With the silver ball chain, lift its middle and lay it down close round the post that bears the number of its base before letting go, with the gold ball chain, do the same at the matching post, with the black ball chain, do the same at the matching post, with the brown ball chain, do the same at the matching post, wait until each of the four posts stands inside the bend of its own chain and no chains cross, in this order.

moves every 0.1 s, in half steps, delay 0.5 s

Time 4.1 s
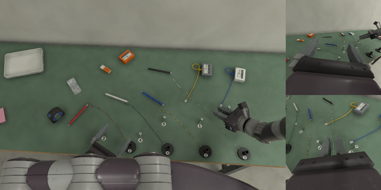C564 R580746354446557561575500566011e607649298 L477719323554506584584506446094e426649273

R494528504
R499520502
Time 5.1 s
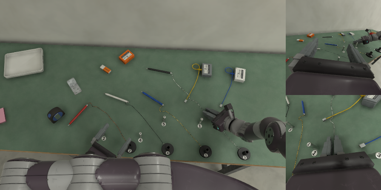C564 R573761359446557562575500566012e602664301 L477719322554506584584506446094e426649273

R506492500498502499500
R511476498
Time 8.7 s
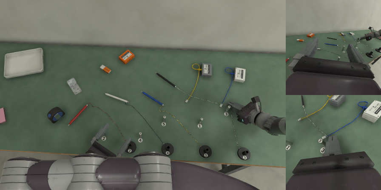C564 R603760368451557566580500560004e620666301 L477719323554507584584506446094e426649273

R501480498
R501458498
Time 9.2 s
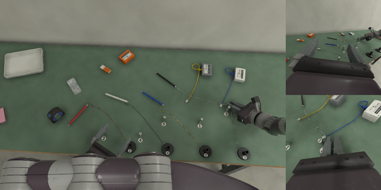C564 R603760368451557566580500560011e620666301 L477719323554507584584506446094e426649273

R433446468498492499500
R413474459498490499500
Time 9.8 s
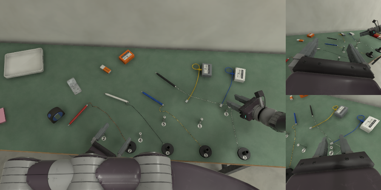C564 R596741364451558564579499561040e615646298 L477719323554506584584506446094e426649273

R401514450498488499500
R407516452497488501500
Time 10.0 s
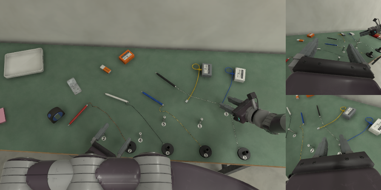C564 R588740360449559563577499563040e612644297 L477719323554506584584506446094e426649273

R414514457497490501500
R435512467500492500500
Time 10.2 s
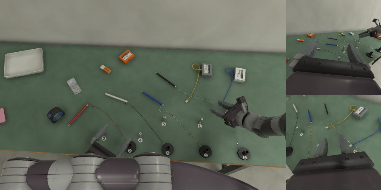C564 R577741355447560560574499567040e606643296 L477719323554506584584506446094e426649273

R459508478500494500500
R481504488499496502500
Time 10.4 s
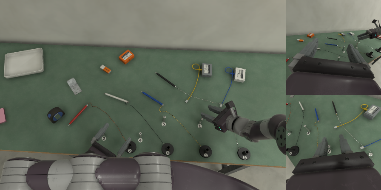C564 R566743350445561557571499570040e599643295 L477719323554506584584506446094e426649273

R495500496
hold
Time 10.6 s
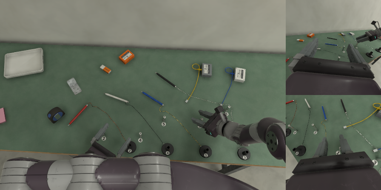C564 R556745345443561554569500573040e593644294 L477719323554506584584506446094e426649273

hold
R495508502500500500476
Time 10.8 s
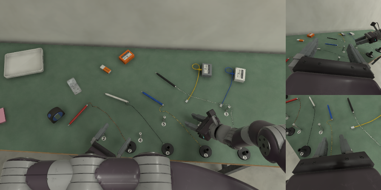C564 R549746342442562553567499575040e587645292 L477719323554506584584506446094e426649273

R488520508
R485532511
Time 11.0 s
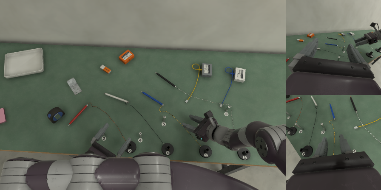C564 R548746342441562552566500575040e586645292 L477719323554506584584506446094e426649273

R482540513
R485540511
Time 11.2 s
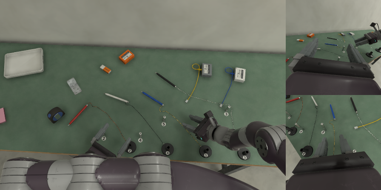C564 R548746341441561552566500575040e586645292 L477719323554506584584506446094e426649273

R488536508
R493528506
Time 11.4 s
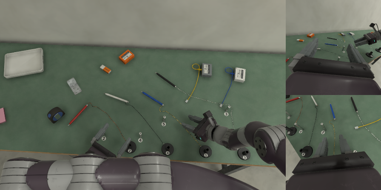C564 R547748342441562552566500575016e585647293 L477719323554506584584506446094e426649273

R497522503
R500518500
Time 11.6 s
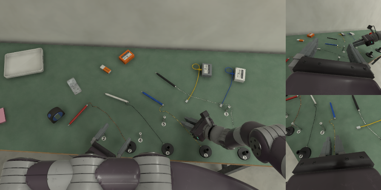C564 R544753344441562552566500575016e584652294 L477719323554507584584506446094e426649273

R501512498
hold
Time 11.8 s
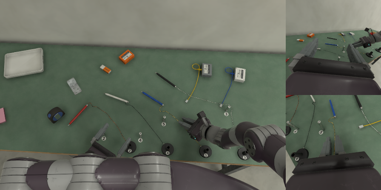C564 R543756345441562552566500575016e583654295 L477719323554507584584506446094e426649273

hold
R502500501
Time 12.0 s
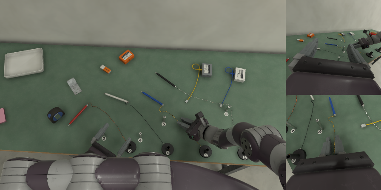C564 R542759346441562552566500575016e582658295 L477719323554507584584506446094e426649273

hold
R500500500500500500490
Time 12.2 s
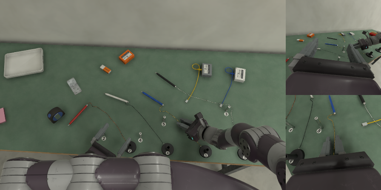C564 R542761346441562552566500575016e582660296 L477719323554507584584506446094e426649273

R502500501
R503500499
hold
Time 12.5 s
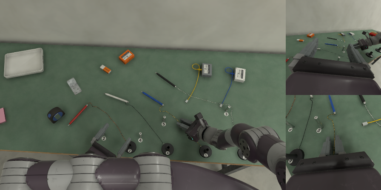C564 R542761346441562552566500575015e582661296 L477719323554506584584506446094e426649273

R503498499
R505488498499502502500
R510472497497504503500
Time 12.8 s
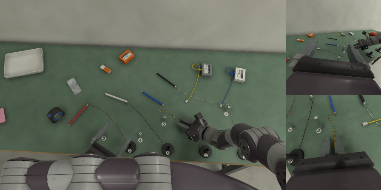C564 R542761346441562552566500575014e582660296 L477719323554506584584506446094e426649273

R514454492494508504500
R520440486494510504500
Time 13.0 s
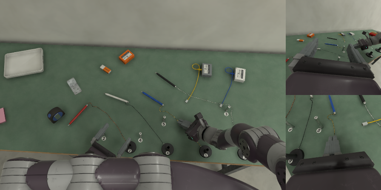C564 R542761346441562552566500575002e582660296 L477719323554506584584506446094e426649273

R528436476496508505500
R534440472496506505500
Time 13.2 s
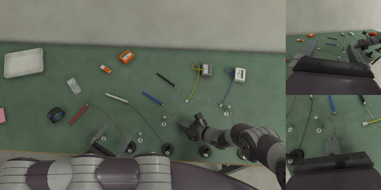C564 R543760346441561552567500575002e582660295 L477719323554506584584506446094e426649273

R547454484499506504500e526450505 Le502500501
R558474500500504500500
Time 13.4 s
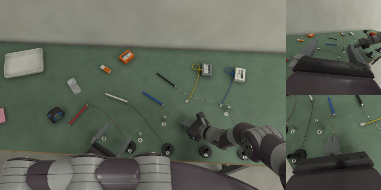C564 R544757345441562553568502573002e582658295 L477719323554506584584506446094e426649273

R561498525503502499500
R560518540503500497500
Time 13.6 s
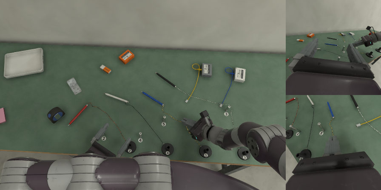C564 R546750343443562554571504571002e584651294 L477719323554506584584506446094e426649273

R555522536504498495500
R549518523505498493500
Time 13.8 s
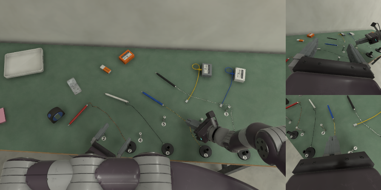C564 R550744340443562554572506569002e586644291 L477719323554506584584506446094e426649273

R538510512
R528504506503500497500
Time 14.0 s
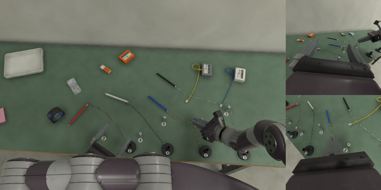C564 R558743342444561556573505568002e592641294 L477719323554506584584506446094e426649273

hold
R504500500
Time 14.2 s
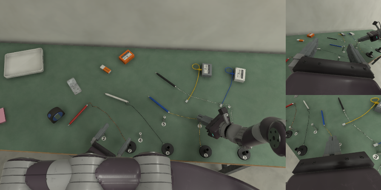C564 R562745346444561556573504568002e594643295 L477719323554506584584506446094e426649273

hold
hold
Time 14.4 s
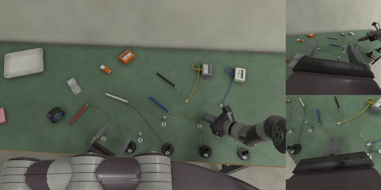C564 R567747348445562556572501569002e598645297 L477719323554507584584506446094e426649273

hold
hold
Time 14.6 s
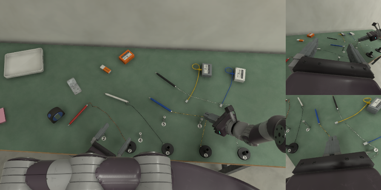C564 R570747349445561557572500569002e600646297 L477719323554507584584506446094e426649273

hold
hold
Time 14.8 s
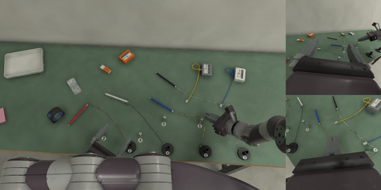C564 R570747349445561557572500569002e600646297 L477719323554506584584506446094e426649273

R504512500
R508528501
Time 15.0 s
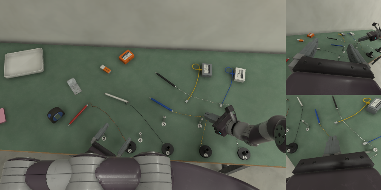C564 R570747349446561557572500569002e600646297 L477719323554506584584506446094e426649273

R513544501
R515552501
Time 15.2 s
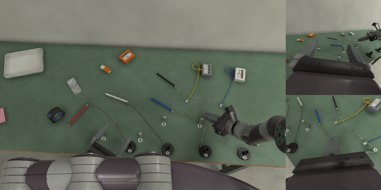C564 R570747349446561557572500569002e600646297 L477719323554506584584506446094e426649273

R513544501
R507530498
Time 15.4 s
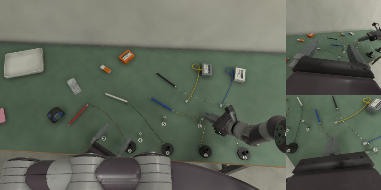C564 R570747349446561557572500569002e600646297 L477719323554506584584506446094e426649273

R503516499
R503506499500500500509
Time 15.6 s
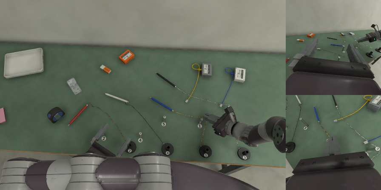C564 R570751349445561557572500569002e601649298 L477719323554506584584506446094e426649273

hold
hold
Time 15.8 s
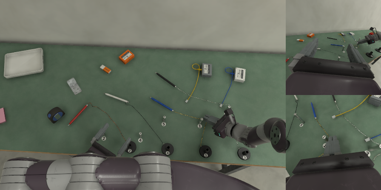C564 R572757349445561557572500569002e602654299 L477719323554507584584506446094e426649273

R500500500
hold
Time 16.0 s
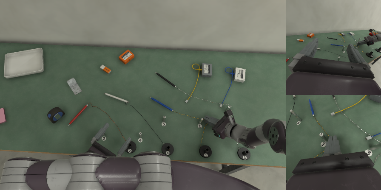C564 R572760349445561557572500569002e602658299 L477719323554507584584506446094e426649273

hold
R503498499
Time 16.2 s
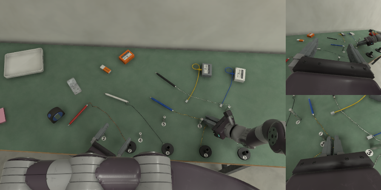C564 R572761349445561557572500569011e602659299 L477719323554507584584506446094e426649273

hold
hold
R501482498
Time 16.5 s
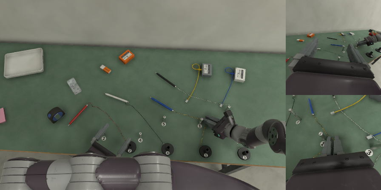C564 R572761349445561557572500569011e602659299 L477719323554506584584506446094e426649273

R501462498
R501436498
R497414501500500500528
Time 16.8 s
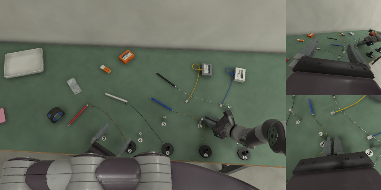C564 R572761349445561557572500569011e602659299 L477719323554506584584506446094e426649273

R479410499
R456418496499496502500
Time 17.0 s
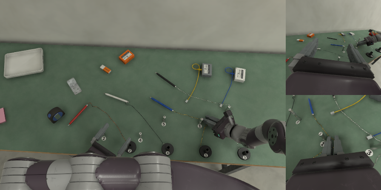C564 R572760349445561557572500569011e602659299 L477719323554507584584506446094e426649273

R427452494501494503500
R406486494501494503500
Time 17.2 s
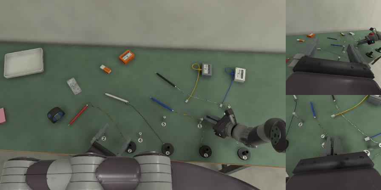C564 R572755349446561557572500569011e602655299 L477719323554506584584506446094e426649273

R396504493501494503500
R395508490503492503500
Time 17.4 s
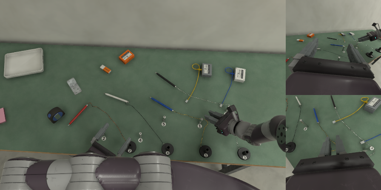C564 R571743349446562557573500569039e600642296 L477719323554506584584506446094e426649273

R395512488503492503500
R397514489501494503500
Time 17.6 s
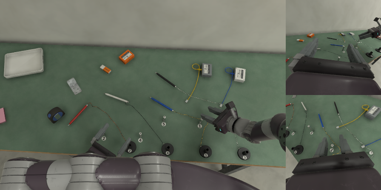C564 R563737349445561556571500570039e595637294 L477719323554506584584506446094e426649273

R397516489501494503500
R398518487503494503500
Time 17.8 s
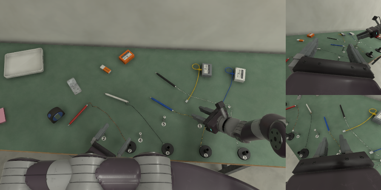C564 R552738348443561556570500571039e588638293 L477719323554506584584506446094e426649273

R404520489503494503500
R414520491501494503500
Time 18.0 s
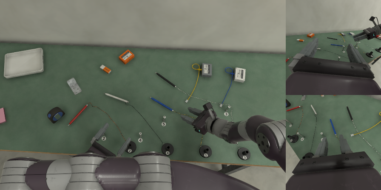C564 R543739347442560555568500573039e585639293 L477719323554507584584506446094e426649273

R437516491
R460510493501496503500
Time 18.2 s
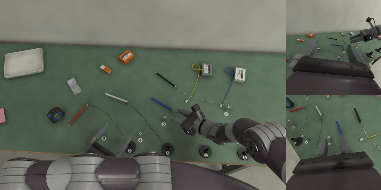C564 R529741346440559554566500575039e574643292 L477719323554507584584506446094e426649273

R480504497
hold
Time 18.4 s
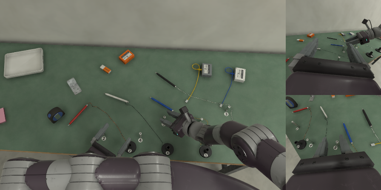C564 R521743346439558553565500576039e571645291 L477719323554507584584506446094e426649273

R501498498500500500500
hold
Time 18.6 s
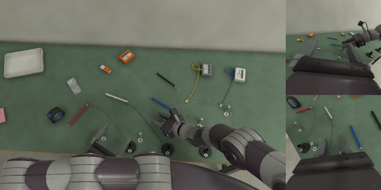C564 R511745345437558552564500577039e564650290 L477719323554507584584506446094e426649273

hold
R493506506500500500478
